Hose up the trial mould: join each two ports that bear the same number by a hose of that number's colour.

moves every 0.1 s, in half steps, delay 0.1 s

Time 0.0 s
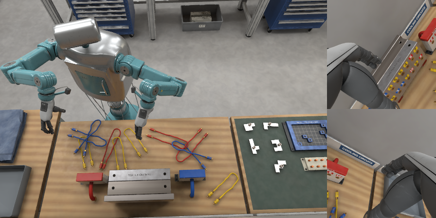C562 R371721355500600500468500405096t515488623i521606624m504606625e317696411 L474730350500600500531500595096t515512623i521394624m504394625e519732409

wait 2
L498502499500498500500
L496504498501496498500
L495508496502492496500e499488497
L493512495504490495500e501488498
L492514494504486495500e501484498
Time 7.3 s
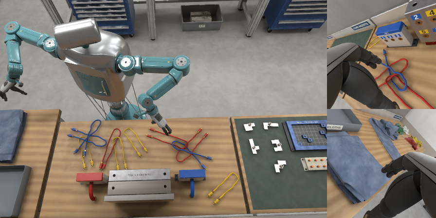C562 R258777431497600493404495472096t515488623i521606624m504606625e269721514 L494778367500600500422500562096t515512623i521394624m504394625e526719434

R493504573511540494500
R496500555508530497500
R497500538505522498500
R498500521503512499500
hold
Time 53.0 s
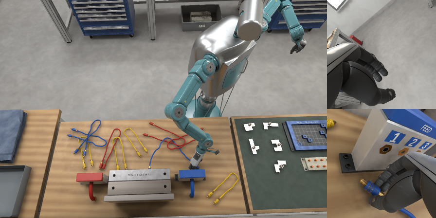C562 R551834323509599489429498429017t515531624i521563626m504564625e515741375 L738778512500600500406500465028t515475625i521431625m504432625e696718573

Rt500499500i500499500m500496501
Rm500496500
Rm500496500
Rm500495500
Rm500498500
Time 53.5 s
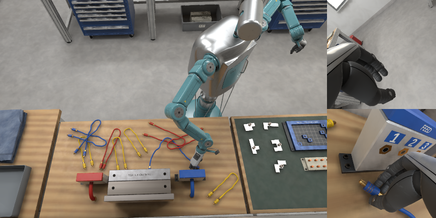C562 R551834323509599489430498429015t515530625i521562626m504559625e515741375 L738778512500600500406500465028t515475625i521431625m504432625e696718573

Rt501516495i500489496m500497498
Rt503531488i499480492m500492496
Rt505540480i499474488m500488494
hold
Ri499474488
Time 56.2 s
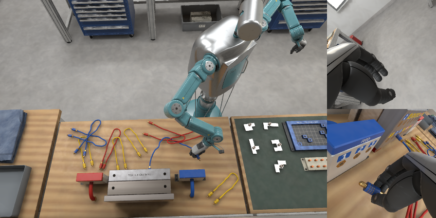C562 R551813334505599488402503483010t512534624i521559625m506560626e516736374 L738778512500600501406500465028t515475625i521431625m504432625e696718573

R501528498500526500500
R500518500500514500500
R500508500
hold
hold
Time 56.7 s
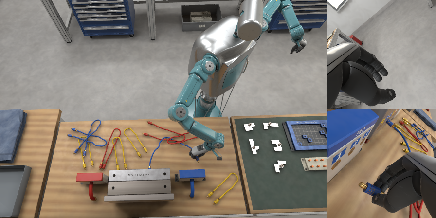C562 R551818333504599489400503499010t512535623i521559625m506560626e519739372 L738778512500600501406500465028t515475625i521431625m504432625e696718573

R500498489502508501500
R501498478504514500500
R503500473504518500500
R503500473504520500500
R502498475504518500500
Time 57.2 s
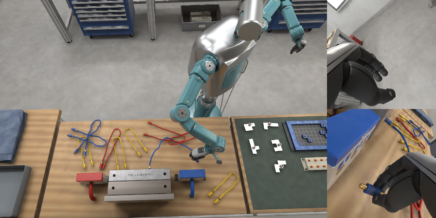C562 R551818329503600491400503509010t511535623i521558625m506560626e523741370 L738778512500600501406500465028t515475625i521431625m504432625e696718573

R501498477504516500500
hold
hold
R500500500
hold
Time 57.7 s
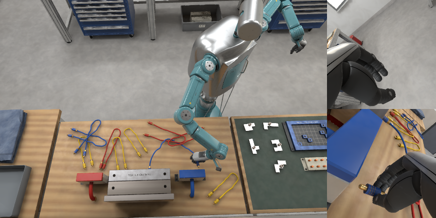C562 R551817325502600493402503518009t510535623i521558625m506561626e526742369 L738778512500600500406500465028t515475625i521431625m504432625e696718573

R501500498
hold
R502498496
hold
hold
hold
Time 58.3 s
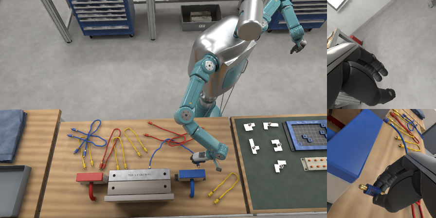C562 R551817325502600493402503518009t510535623i521558625m506561626e527742369 L738778512500600501406500465028t515475625i521431625m504432625e696718573

R497502488501502498500
R492504477
R495502476
R498500480
R503498482500502500500
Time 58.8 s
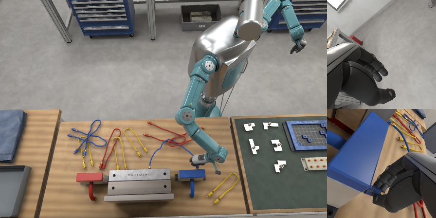C562 R550818320503600493402504518009t510535623i521558625m506561626e529743368 L738778512500600501406500465028t515475625i521431625m504432625e696718573

R507496483
R510494482498502499500
R511494481496504498500
hold
R507496488498500499500
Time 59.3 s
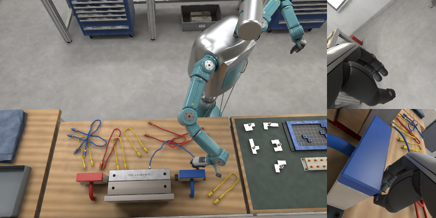C562 R551817318502600493402504521009t508536623i521559625m506561626e531744367 L738778512500600500406500465028t515475625i521431625m504432625e696718573

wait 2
Rt509529487i499480491m499487494
Rt503510497i500493498m499495498
Rt500499500i500501500m501500500
Rt501498500m501501500
R507500494t502497500i500501499m501501499
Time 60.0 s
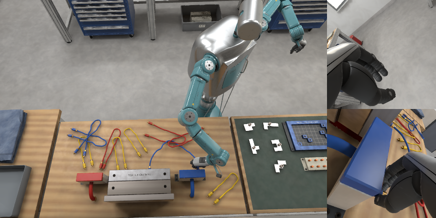C562 R551817317502600493402504521012t507535623i521561626m506564627e532744367 L738778512500600500406500465028t515475625i521431625m504432625e696718573

Rt501497500i500501499m500500499
Rt501494500i500504499m500502498
Rt504491501i500508500m499505498
Rt505493502i500508500
Rt505495501i500504500m498503498
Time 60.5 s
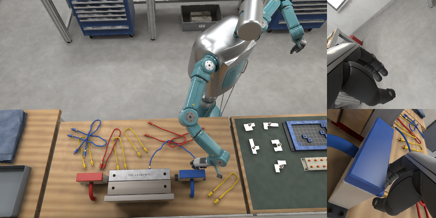C562 R552817316503600493402504520027t510527623i521568625m506570626e532744367 L738778512500600501406500465028t515475625i521431625m504432625e696718573

R499500502500498500500t503498501i500499500m498500500
R497502512495488502500i500498500m499498500
R495504522490476502500t501500500m500498501
R494506528488470502500
R496504529491472501500
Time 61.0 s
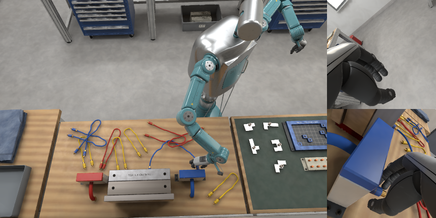C562 R551817319503599488400504509030t514524624i521569625m504570625e526742369 L738778512500600501406500465028t515475625i521431625m504432625e696718573

R498504519496482500500
hold
hold
R500500500500500500500t501502500i500498500m500497500
Rt501504500i500496500m500495500
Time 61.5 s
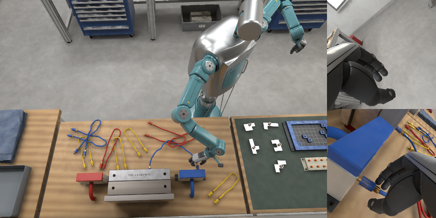C562 R551818322504599486400503498030t515525624i521569625m504570625e523741370 L738778512500600501406500465028t515475625i521431625m504432625e696718573

Rm500495500
Rt500504500i500496500m500495500
Rt500503500i500496500m500495500
Rt500503500i500496500m500495500
Rt500503500i500496500m500494500
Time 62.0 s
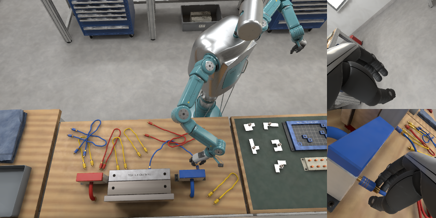C562 R551818322504599485400503498018t515530624i521563625m504562626e523741371 L738778512500600501406500465028t515475625i521431625m504432625e696718573

Rt500503500i500496500m500494499
Rt500504500i500495500m500493499
Rt500504500i499500500m500493499
Rt500504500i500501500m500493499
Rt500499500m500492499
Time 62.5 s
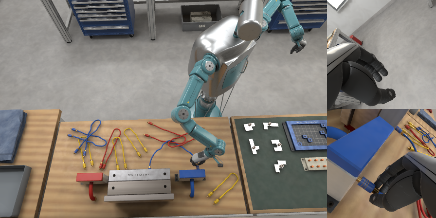C562 R551818322504599486400503498009t516534624i521560626m504558627e523741371 L738778512500600500406500465028t515475625i521431625m504432625e696718573

Rt500508497i500493498m500494497
Rt502525489i499481493m501488493
Rt505540479i498473487m501484490
Rt506542476i498472486m502482490
hold
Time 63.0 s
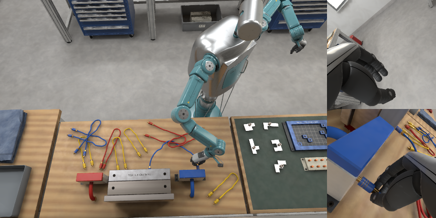C562 R551818322504599485400503498005t514536623i521557625m500555626e523741371 L738778512500600501406500465028t515475625i521431625m504432625e696718573

Rm505483491
Rt507542476i498472485
Rm505482490
hold
hold
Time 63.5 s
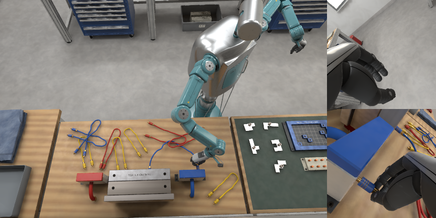C562 R551818322504599485400503498005t515537624i521557625m502556627e523741371 L738778512500600500406500465028t515475625i521431625m504432625e696718573

R503496497509500499500
R504494495515500500500
R505494489
R504494485
R504492480498500499500
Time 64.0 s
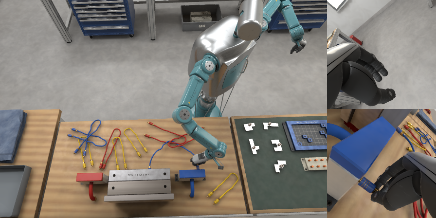C562 R551817322503600493400503498005t515537624i521557625m502556627e525742370 L738778512500600500406500465028t515475625i521431625m504432625e696718573

R505492474496500498500
R504492469494500498500e509492493
R505492467493500497500
R503494473
R503494477
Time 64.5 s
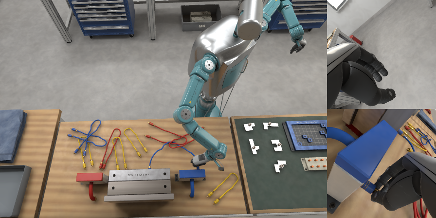C562 R551817320504600492400504498005t515537624i520557625m502556627e526741369 L738778512500600500406500465028t515475625i521431625m504432625e696718573

R503500493498500499500
R501504507502500501500
R501504509
R501502507
hold
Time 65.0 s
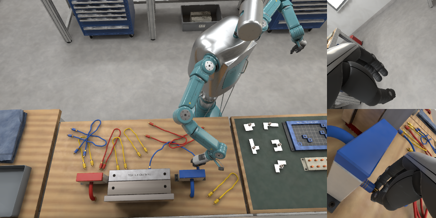C562 R551817321504600492400503498005t515537624i521557625m502556627e525741369 L738778512500600501406500465028t515475625i521431625m504432625e696718573

hold
R501500503t506541477i498471485m503481490
R502496501500500500500t504531485i499479490m502488493
R501480509t501507497i500497497m502501497
R500462520t500490501i501509500m501511499
R499452543501500503500t500487501i502511501m502512499
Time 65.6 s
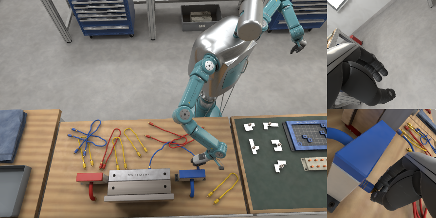C562 R551814322504600492400503498003t516539622i520557623m504559625e523739370 L738778511500600501406500465028t515475625i521431625m504432625e696718573

R499454558500500504500t499485502i501513502
R498470556500500504500t500493501i500505501m500504500
R499480543500500504500i500501500
R500490526
hold
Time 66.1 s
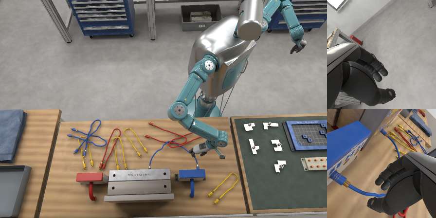C562 R551806334500600491400500498028t515525625i521568626m504569625e518736373 L738778512500600501406500465028t515475625i521431625m504432625e696718573

R499500502
hold
B500499499
B500497494
B499492483
B499485470
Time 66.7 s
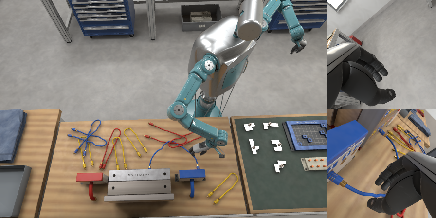C562 R549806335500600492400500499028t515525625i521568626m504569625e514736373 L738778510500600500406500466028t515475625i521431625m504432625e697718570

B498479458
B498474448
B497470439
B496467432
B496465427
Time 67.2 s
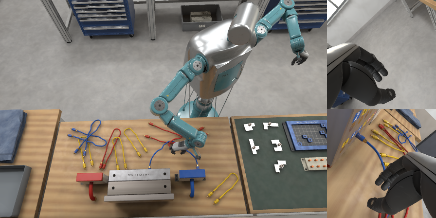C562 R510806339499600492402500518028t515525625i521568626m504569625e481736385 L729778476500600501401500485028t515475625i521431625m504432625e700718540

B496464424
B496463424
B495463425
B496465429
B496468434
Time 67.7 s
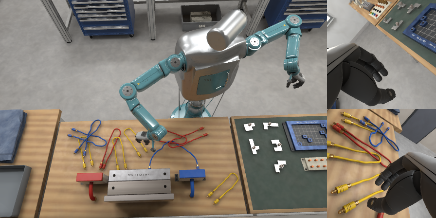C562 R456806360497600493411500545028t515525625i521568626m504569625e441736412 L704778429500600501401500513028t515475625i521431625m504432625e695718499

B497472442
B498477451
B498482462
B499487474
B500493486
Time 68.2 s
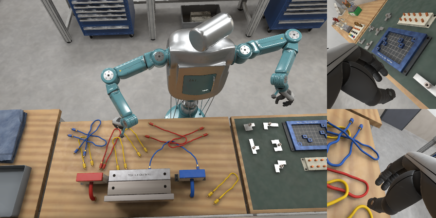C562 R424806382495600493421500561028t515525625i521568626m504569625e421736434 L680778403500600501405500532028t515475625i521431625m504432625e686718476

hold
hold
hold
hold
hold
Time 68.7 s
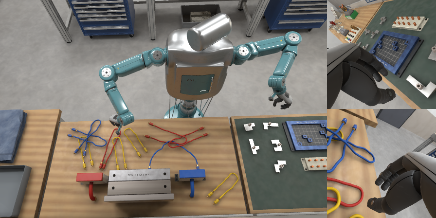C562 R422806384495600493422500562028t515525625i521568626m504569625e420736434 L679778401500600500406500533028t515475625i521431625m504432625e686718475

hold
hold
R512500497500486500500t500502500i500498500m500498500 L492504488500508500500t500498500i500502500m500502500
R523502492500468500500 L480510476500518500500t500495499
R535504489500454500500 L466516462500526500500t500499500
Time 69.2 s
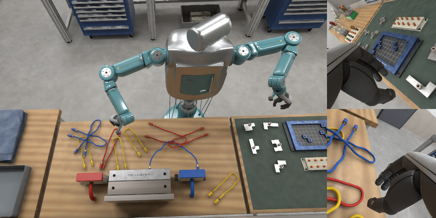C562 R423806383495600493418500557027t515526625i521567626m504568625e420736435 L678778399500600500407500537026t515474624i521432625m504433625e686719473

R543504486503446499500 L457518453500532500500
R546504485503440499500 L445520450500538500500t500501500
R546504485501440498500 L437522449500540500500
R546502485500440500500 L430522450499540502500
R547502483500440500500 L427522453499540502500
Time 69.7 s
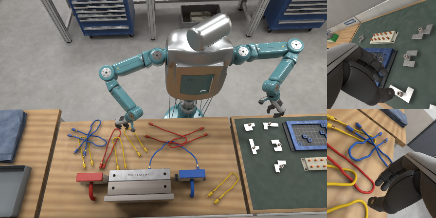C562 R435807379500600493400500509025t515527625i521566626m504567625e420736436 L664784387501600501423500564024t515472624i521433625m504434625e688723459

R547504483503440499500 L421522455500540500500
R546504485503440499500 L415522459498540499500
R546502485500440500500 L411522464499540502500
R546502485500442500500 L409522469499540502500
R548502486500442500500 L406520475500540500500
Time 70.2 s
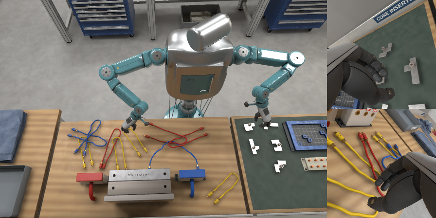C562 R447808375502600495410500455025t515527625i521566626m504567625e419736438 L642789376500600500451500587024t515472624i521433625m504434625e686731442

R548504484501440498500 L401520482500540500500e481528433
R546504485502440501500 L401520488499540502500e476524435
R546502485500440500500 L403520493499540502500
R547502483500440500500 L406520501500540500500
R546502485500440500500 L405520507500538500500
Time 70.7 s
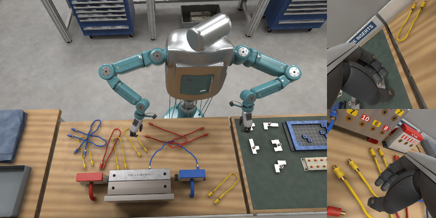C562 R460808371504600498447500415025t515527625i521566626m504567625e419735439 L616795373500600500486500599024t515472624i521433625m504434625e679739425

R547502483500440500500 L409520513499538502500
R546502485500440500500e501492494 L414520518499540502500
R548502484500440500500 L418518524500540500500
R547500483500440500500 L422518525500540500500
R546502485500440500500 L423518517502540501500e466516462
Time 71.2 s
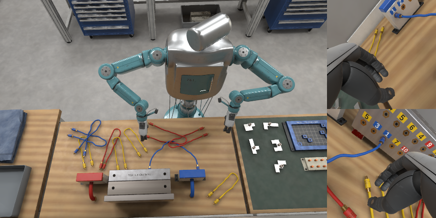C562 R472809367503600500499500400025t515527625i521566626m504567625e420735437 L593800377501600499522500598024t515472624i521433625m504434625e670747414

R547502483499440502500 L425520507501540503500e463508460
R548502484499440502500 L423518493499540502500e459510458
R548502484500440500500 L421518486500540500500e453512458
R546502485500440500500 L420520483500540500500e448510458
R546502485499440502500 L421520481499540502500e446506459
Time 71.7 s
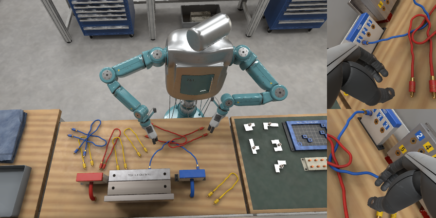C562 R485809362502600502551500414025t515527625i521566626m504567625e422736428 L573805377501600500556500583024t515472624i521433625m504434625e658749403

R548504486499440502500 L425520481501536503500
R548506486498440499500 L431520483502534501500
R542508488498444499500 L436518486500532500500
R538510488498450499500 L440518487499530502500
R535514489500454500500 L445520487499528502500
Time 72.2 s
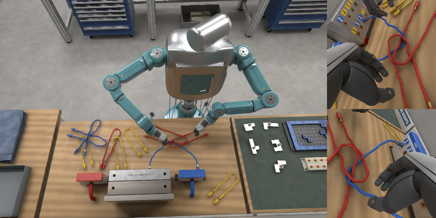C562 R496811358501600501587500451025t515527625i521566626m504567625e429738416 L554810373500600500579500561024t515472624i521433625m504434625e644750394

R534518491499456502500 L446522488499526502500
R534520491497458501500 L446524488500526500500e447494477
R533522490498458499500 L449524487500524500500e446492479
R528522490500464500500 L459520489500520500500
R523520492500470500500 L470516494499516502500
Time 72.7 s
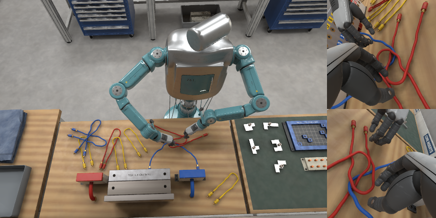C562 R505816356500600501599500488025t515527625i521566626m504567625e439744406 L540816370500600500591500541024t515472624i521433625m504434625e631749389

R513512495 L484508497
R504504500500494500500
hold
hold
hold
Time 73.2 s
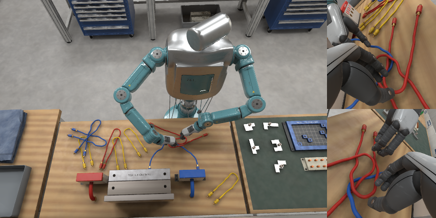C562 R508818355500600501600500499025t515527625i521566626m504567625e442746404 L537818369499600500593501536024t515472624i521433625m504434625e629750388

hold
R500520500 L502520501
R504540502 L502540501
R504546502 L500546500
R504540502e511514496 L500542500
R502536501 L500538500
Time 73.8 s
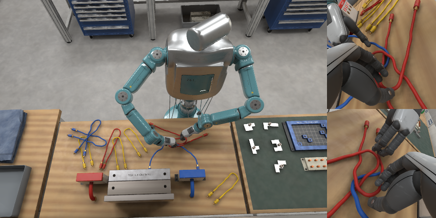C562 R508825355500600501600500498025t515527625i521566626m504567625e444750403 L537825369500600500593500536024t515472624i521433625m504434625e627755390

R502536501 L500534500
R502534501 L500532500
R500528500 L500528500
R499518502 L502518501
R497512501499500502500
